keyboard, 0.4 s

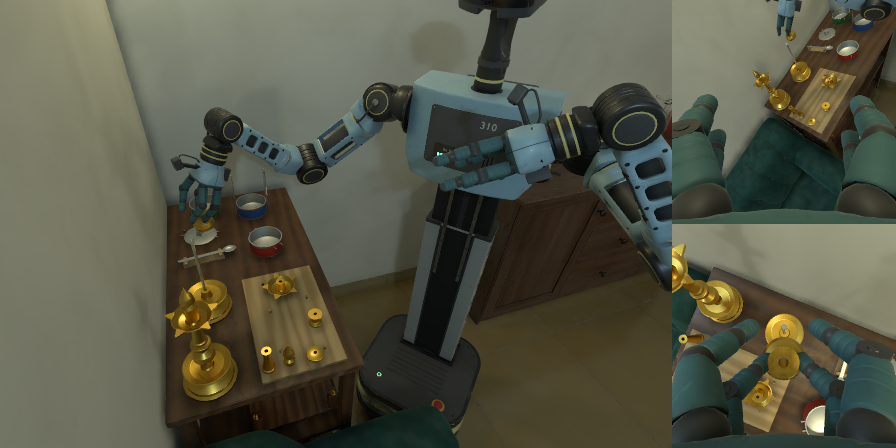R -329 543 757, -37 87 -33, -67 0 75, 42, tips 19 -29 131, 19 29 131, -19 17 133, -19 -18 133. L 194 296 531, -81 53 26, 51 42 75, 112, tips 19 66 131, 19 -66 131, -19 -66 131, -19 66 131. Base. Camera 867, 1 60 80, 100 -2 0

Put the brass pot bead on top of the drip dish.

R> a24 f7 s22 j1 x1
